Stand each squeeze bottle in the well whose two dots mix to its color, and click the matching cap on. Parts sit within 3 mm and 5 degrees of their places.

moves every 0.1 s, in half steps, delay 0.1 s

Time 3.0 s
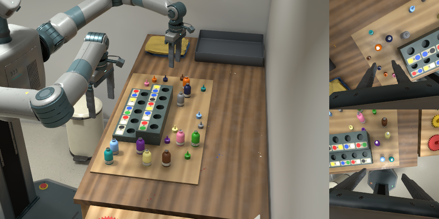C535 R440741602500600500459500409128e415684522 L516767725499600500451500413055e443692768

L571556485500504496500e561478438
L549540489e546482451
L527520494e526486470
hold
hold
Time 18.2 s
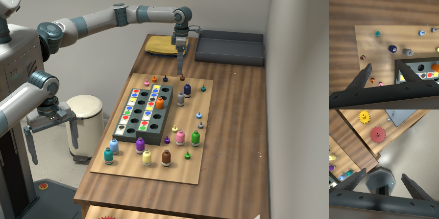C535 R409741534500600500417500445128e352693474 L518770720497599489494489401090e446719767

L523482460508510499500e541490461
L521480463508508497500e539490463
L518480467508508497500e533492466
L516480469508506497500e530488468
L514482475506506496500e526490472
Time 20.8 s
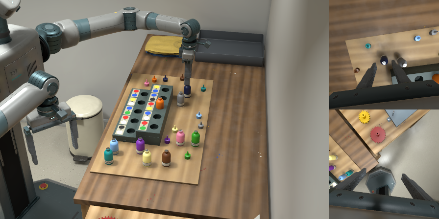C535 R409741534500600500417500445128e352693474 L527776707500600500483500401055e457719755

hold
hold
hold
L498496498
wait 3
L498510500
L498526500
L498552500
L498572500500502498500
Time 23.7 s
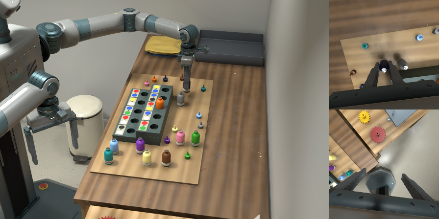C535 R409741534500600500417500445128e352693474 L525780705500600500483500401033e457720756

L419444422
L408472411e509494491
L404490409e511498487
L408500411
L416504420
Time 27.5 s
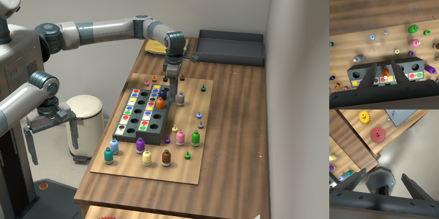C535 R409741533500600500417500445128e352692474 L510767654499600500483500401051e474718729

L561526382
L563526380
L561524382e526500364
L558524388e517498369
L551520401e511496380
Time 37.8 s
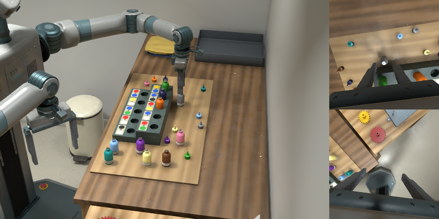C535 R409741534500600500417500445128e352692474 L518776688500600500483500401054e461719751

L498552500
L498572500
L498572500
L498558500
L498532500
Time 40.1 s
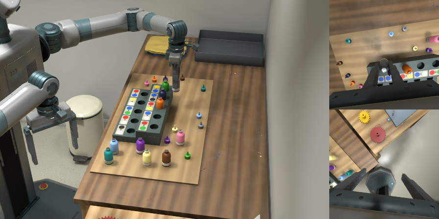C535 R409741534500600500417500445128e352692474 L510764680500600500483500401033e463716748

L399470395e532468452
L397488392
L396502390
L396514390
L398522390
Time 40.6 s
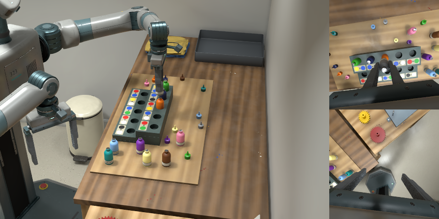C535 R409741533500600500417500445128e352692474 L491758659501600500483501401033e469711738

L399530393
L401544397
L407556403
L420574418
L436584435
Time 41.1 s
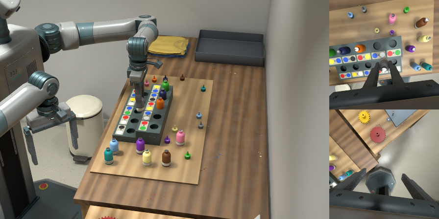C535 R409741533500600500417500445128e352692474 L472765637501600501483501401033e477715720

L459578459
L476560478e502534476
L490534493e499516492
hold
hold
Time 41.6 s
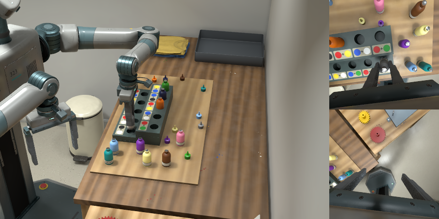C535 R409741533500600500417500445128e352692474 L463779628500600500483500401033e479723711

hold
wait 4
L498498504
hold
hold
hold
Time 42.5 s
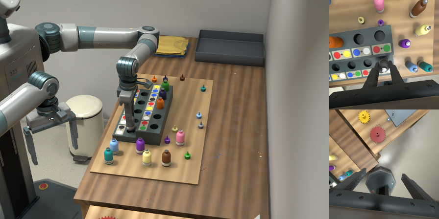C535 R409741533500600500417500445128e352692474 L463779629500600500483500401033e479723711

hold
L500508502
L500518502
L500532502
L498540502
L498538500
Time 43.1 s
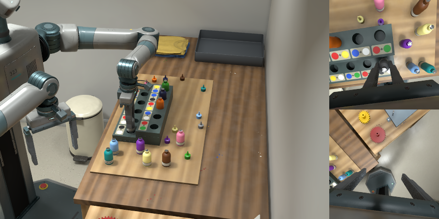C535 R409741533500600500417500445128e352692474 L463783629500600500483500401033e479724712

L498530500
L498518500
L498510502500500500515
hold
hold
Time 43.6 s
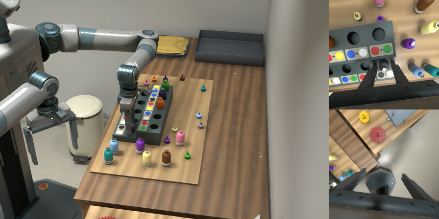C535 R409741533500600500417500445128e352692474 L463788629500600500483500401048e478728712

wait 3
L498488502
L498474502
L498448502
L500428498
L505420484
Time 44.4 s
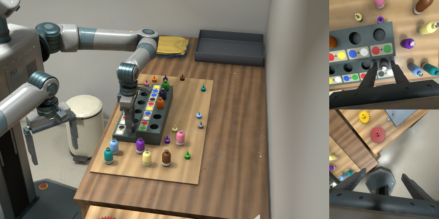C535 R409741533500600500417500445128e352692474 L463785629500600500483500401048e479726712

L513428465500500500503
L525450436
L537474410
L544492391
L548504383500500500503
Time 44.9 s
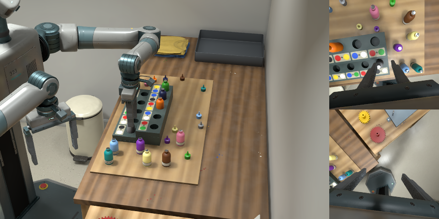C535 R409741533500600500417500445128e352692474 L468773618500600500483500401051e482719698

L549510379
L549514381e500500386
L546514389e497496398
L541512403
L531508426
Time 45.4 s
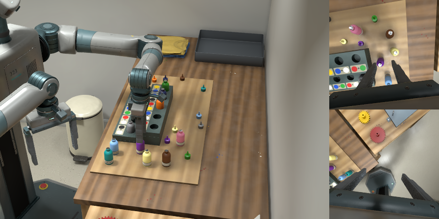C535 R409741533500600500417500445128e352692474 L477774596499600501483501401054e482719680

L522504447
L510502473
L505500488
hold
hold
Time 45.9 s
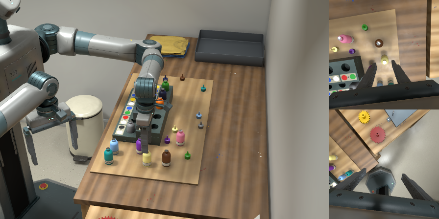C535 R409741533500600500417500445128e352693474 L481776585500600501483500401054e481719670

hold
L498512502
L500528502
L500554500
L500572500
L500572500
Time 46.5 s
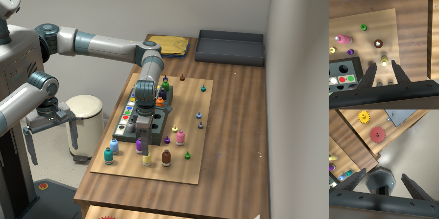C535 R409741533500600500417500445128e352693474 L481780585500600500483500401054e481721670

L498558502
L500534502
hold
hold
L500498502500500498477
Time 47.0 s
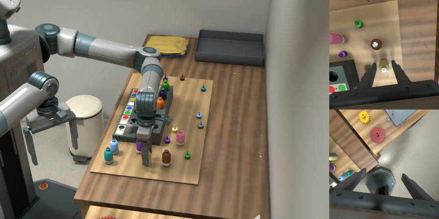C535 R409741533500600500417500445128e352693474 L481791585500600500483500401054e480728670

L498498502
hold
hold
hold
hold
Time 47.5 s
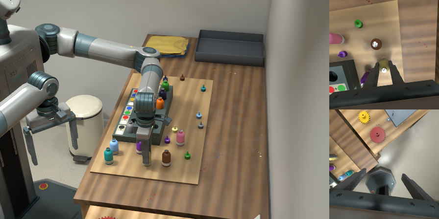C535 R409741533500600500417500445128e352693474 L481791585501600500483501401033e480728670

L500486504
L498470506
L497438514
L496414524
L495396548e511442543
L493396576
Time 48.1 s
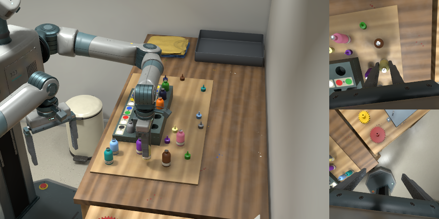C535 R409741533500600500417500445128e352693474 L481781587501600500483500401033e481724671

L489408601
Re502500500 L487426621500500502500e506450611
L486448633e501450626
L488462641e494460636
L486478645e486480639
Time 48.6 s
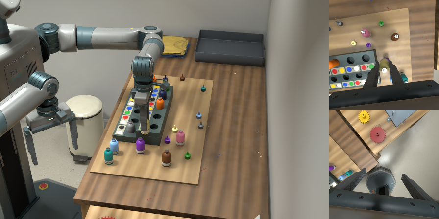C535 R409741533500600500417500445128e352692474 L479765608501600500483500401033e483713689

L484490645e476496641
L483498647e470502640
L485504647e460504641
L485506647
L484508645
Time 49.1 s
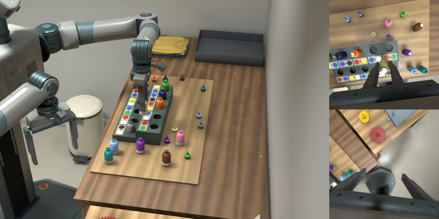C535 R409741533500600500417500445128e351692474 L477764637501600499483500401033e478710718

L484510645
L484512643
L486520643
L486532637
L487550621
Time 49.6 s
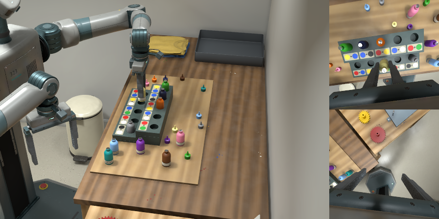C535 R409741534500600500417500445128e352692474 L474767666500600499483499401033e464712747

L489562597
L491560564
L493550536
L497530514
L498514504
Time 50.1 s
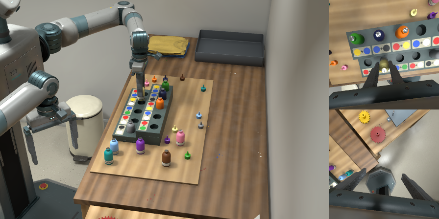C535 R409741534500600500417500445128e352692474 L473778682500600500483500401033e450715763

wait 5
L498498498
hold
hold
hold
L498508500
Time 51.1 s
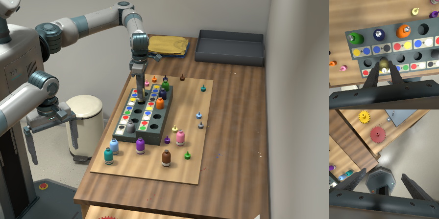C535 R409741534500600500417500445128e352692474 L473779682500600500483500401033e450715764

L498518500
L498532500
L498538500
L498538500
L498530500
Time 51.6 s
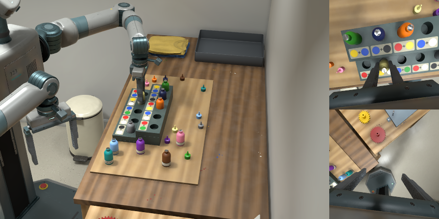C535 R409741534500600500417500445128e352692474 L473785682500600500483500401033e450717764

L498518500
L498508500500500500515
hold
hold
hold
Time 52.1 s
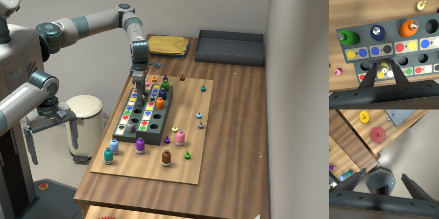C535 R409741534500600500417500445128e352692474 L473788682500600500483500401048e450718764

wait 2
L498486500
L498472500e502484502
L498444500
L496422496
L492416475500498500500
L483426451500494500500
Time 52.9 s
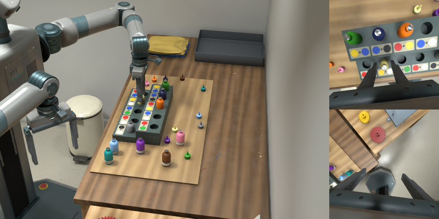C535 R409741534500600500417500445128e352692474 L473781682500600500483500401048e450715764

L472450416500488500500
L464472389500484500500
L459490373500480500500
L457500367500476500503
L455504366500472500500e582506360
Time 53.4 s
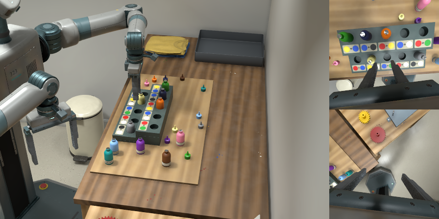C535 R409741533500600500417500445128e352692474 L467772663500600500493500400048e466714744

L455506366498470500500e573504353
L455506366498470500500e565504354
L455508366498470500503e555508348
L455506366498468500500e545510345
L455504366498468500500e535506342
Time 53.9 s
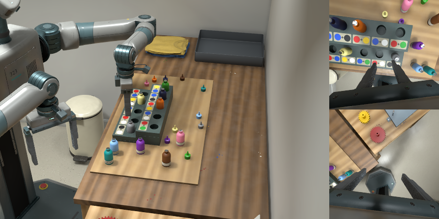C535 R409741533500600500417500445128e352692474 L459773638500600500511500401054e477715721

L455506366498470500500
L457506367498470500500
L457504367498472500500
L457506369498474500500
L459506375498478500500
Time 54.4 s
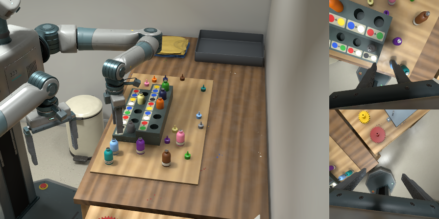C535 R409741533500600500417500445128e352692474 L451774611500600501532500405054e483716689

L462506387498482500500
L470504414
L480502440498492500500
L488500469
hold
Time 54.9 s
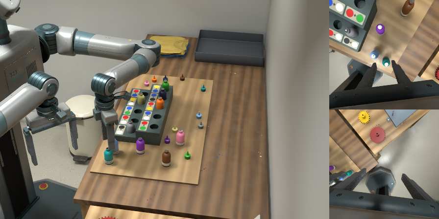C535 R409741533500600500417500445128e352692474 L444776590500600501543500410054e481717665

hold
hold
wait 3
L502498504
hold
hold
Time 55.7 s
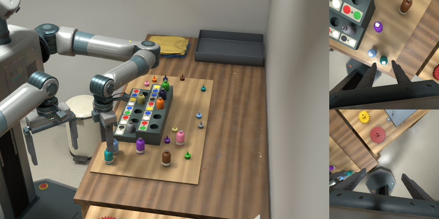C535 R409741533500600500417500445128e352692474 L444776588500600500544500410054e480717664

L500498504
hold
hold
L498512504
L498526504
L498554504
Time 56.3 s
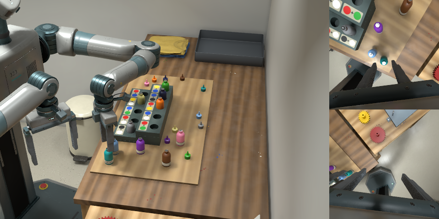C535 R409741533500600500417500445128e352692474 L444777588500600500544500410054e480717664

L500572502
L498574502
L500558502
L498534502
hold
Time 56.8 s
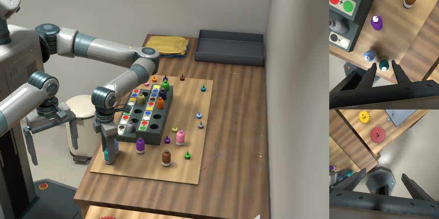C535 R409741533500600500417500445128e352692474 L444789588500600500544500410054e480726665

L498504502
L500500502500500500477
hold
hold
hold
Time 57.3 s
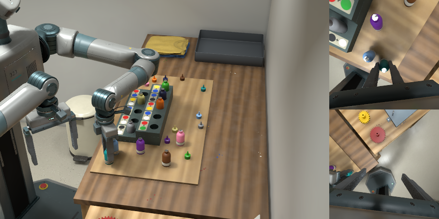C535 R409741533500600500417500445128e352692474 L444791588500600500544500410033e480727665

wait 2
L498486502e500486496
L498472502
L500442504
L499416508
L508398527500504500500
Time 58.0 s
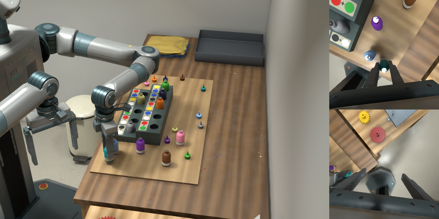C535 R409741533500600500417500445128e352692474 L444786588500600500544500410033e480724665

L514394551500506500500
L526410582500510500500
L534432607500514500500
L539458623500520500500
L543474631500524500500
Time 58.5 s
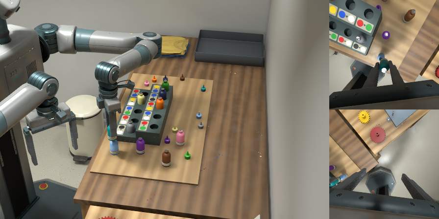C535 R409741533500600500417500445128e352692474 L448768601500600500539499408033e482713675

L543488633502526500500
L542498635502528500500
L542504635502528500500
L543508633502528500500
L543508633502528500500e459502649
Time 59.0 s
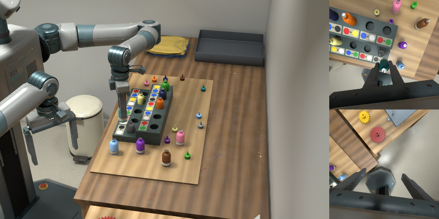C535 R409741533500600500417500445128e351692474 L457766628500600499521499402033e481713705

Re504504500 L543512633502528500500e449504649
L543516633500524500500
L541526629500522500500
L536538615500518500500
L529552594502514498500
